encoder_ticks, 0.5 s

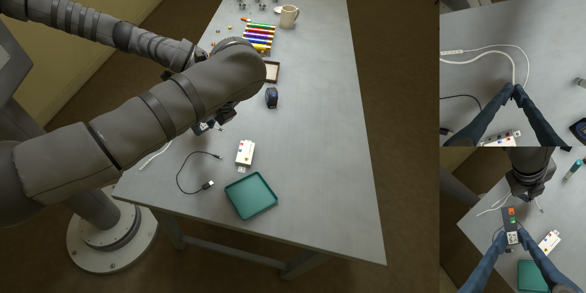R joints 89 24 -86 61 -104 113 -123, 605 -97 199, -26 34 -90, 82 57 -2, 24. L joints 58 10 -58 78 101 -141 65, 583 63 59, 4 12 -99, 65 75 12, 2. Camera 627 -498 648, 3 59 -81, 100 -6 -1
3058,2317,1069,2744,867,3331,650,24,2711,2164,1391,2935,3197,445,2791,2

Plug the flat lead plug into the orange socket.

3058,2317,1069,2744,866,3331,650,0,2633,2246,1419,3230,2905,584,2459,0
